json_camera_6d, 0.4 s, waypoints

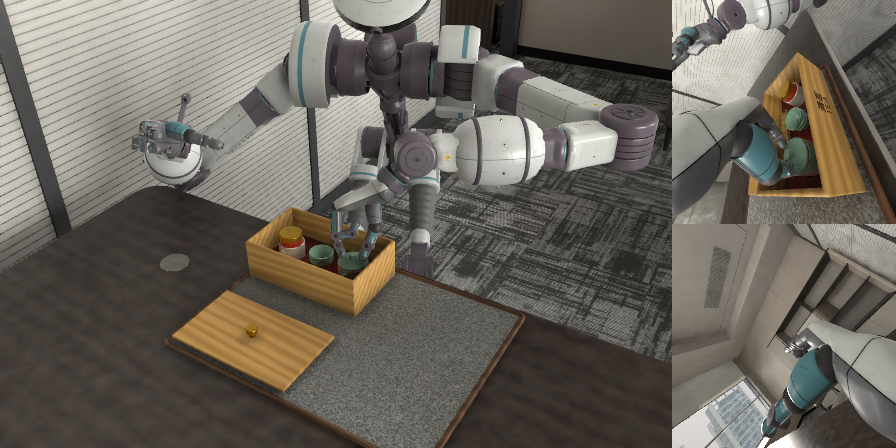R -294 -161 1364, 71 23 -66, -69 3 -73, 119, tips 21 -14 152, 30 130 154, 6 130 155. L 35 58 1501, -8 98 17, 97 12 -21, 13, tips 22 -35 153, 23 -81 155, 9 -54 85. Camera 1760, -4 -83 -55
{"right": {"position": [-0.294, -0.161, 1.364], "rotation": [0.152, -0.972, -0.181, -0.685, 0.029, -0.728], "gripper": 0.119, "thumb": [0.021, -0.014, 0.152], "index": [0.030, 0.130, 0.154], "middle": [0.006, 0.130, 0.155]}, "left": {"position": [0.035, 0.058, 1.501], "rotation": [0.221, -0.144, 0.964, 0.972, 0.117, -0.206], "gripper": 0.013, "thumb": [0.022, -0.035, 0.153], "index": [0.023, -0.081, 0.155], "middle": [0.009, -0.054, 0.085]}}

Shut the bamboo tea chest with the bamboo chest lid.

{"right": {"position": [-0.294, -0.161, 1.364], "rotation": [0.152, -0.972, -0.181, -0.685, 0.028, -0.728], "gripper": 0.119, "thumb": [0.021, -0.014, 0.152], "index": [0.030, 0.130, 0.154], "middle": [0.006, 0.130, 0.155]}, "left": {"position": [0.016, 0.044, 1.474], "rotation": [0.252, -0.137, 0.958, 0.962, 0.142, -0.233], "gripper": 0.012, "thumb": [0.022, -0.035, 0.153], "index": [0.023, -0.081, 0.155], "middle": [0.009, -0.055, 0.090]}}
